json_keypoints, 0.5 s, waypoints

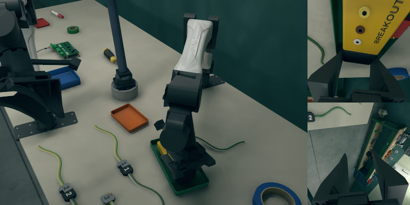R 356 -273 255, 75 4 -66, 54 54 65, 52. L 440 11 28, 34 6 -94, 6 99 8, 56. Camera 869 -274 654, -72 33 -61, 41 91 1
{"right": {"points": [265.5, -277.4, 333.6, 336.3, -292.1, 231.3, 375.1, -253.2, 277.9]}, "left": {"points": [399.9, 4.4, 141.3, 442.7, 48.6, 31.5, 438.0, -26.6, 25.5]}}

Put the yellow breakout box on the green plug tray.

{"right": {"points": [265.5, -277.5, 333.7, 336.3, -291.9, 231.4, 375.0, -253.2, 278.0]}, "left": {"points": [400.6, 4.3, 132.8, 443.8, 56.0, 23.6, 438.2, -34.1, 16.3]}}
